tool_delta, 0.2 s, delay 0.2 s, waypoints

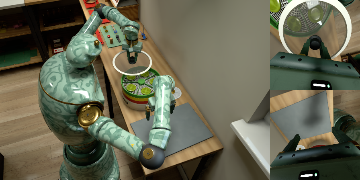R 117 891 638, 0 100 1, -94 0 -33, 110. L -17 899 1052, 0 100 1, -96 0 29, 33. Base. Camera 1107, 0 75 67, 100 0 0

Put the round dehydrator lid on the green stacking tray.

R500500500500500501500 L577435506501501500484 B500500500
